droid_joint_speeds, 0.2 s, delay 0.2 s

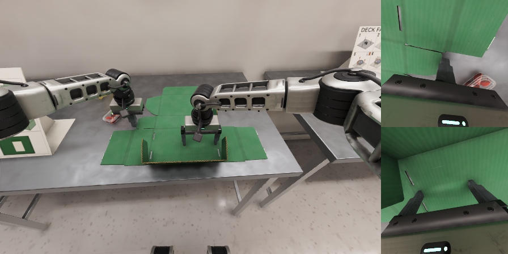R joints 82 15 -105 81 -95 72 -114, 457 -37 15, 0 0 -100, -3 100 0, 110. L joints 78 31 -96 59 -94 75 -147, 557 244 13, 0 3 -100, -4 100 3, 0. Torso joints 427. Base. Head 0 48. Camera 115 0 479, 67 0 -74, 0 -100 0

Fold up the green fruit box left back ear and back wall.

[0.00, 0.00, 0.00, 0.00, 0.00, 0.00, 0.00, 0.00, -0.02, 0.23, 0.27, 0.13, 0.34, -0.06, -0.21, 1.00, 0.000, 0.000, 0.000, 0.00, 0.00, 0.00]
